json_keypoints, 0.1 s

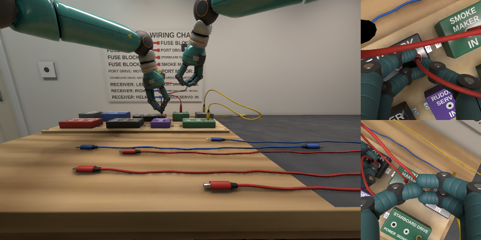R 701 -26 157, 54 19 -82, 54 -83 16, 0, tips 0 -6 129, 12 3 130, -12 3 131. L 695 81 64, 27 -20 -94, -48 -88 5, 0, tips 0 5 143, 12 -13 147, -12 1 143. Base. Head 0 13. Camera 190 0 125, 98 0 -22, 0 -100 0
{"right": {"points": [635.7, -49.7, 255.7, 695.2, -18.2, 155.8, 705.9, -34.8, 159.0], "thumb": [0.0, -6.4, 129.3], "index": [11.5, 3.0, 130.2], "middle": [-11.5, 3.5, 130.6]}, "left": {"points": [663.1, 104.2, 177.4, 690.1, 71.8, 64.7, 699.6, 89.3, 63.7], "thumb": [0.0, 5.5, 142.8], "index": [11.5, -12.5, 146.5], "middle": [-11.5, 0.7, 142.9]}, "base": [0.0, 0.0, 0.000], "head": [0.000, 0.219]}

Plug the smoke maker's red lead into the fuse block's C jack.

{"right": {"points": [636.3, -49.6, 255.3, 695.7, -18.1, 155.4, 706.4, -34.7, 158.5], "thumb": [0.0, -2.7, 126.5], "index": [11.5, 0.8, 128.9], "middle": [-11.5, 0.4, 128.9]}, "left": {"points": [662.7, 104.1, 167.5, 689.0, 71.8, 54.5, 698.5, 89.4, 53.5], "thumb": [0.0, -13.8, 131.0], "index": [11.5, 9.2, 136.5], "middle": [-11.5, 11.1, 137.1]}}
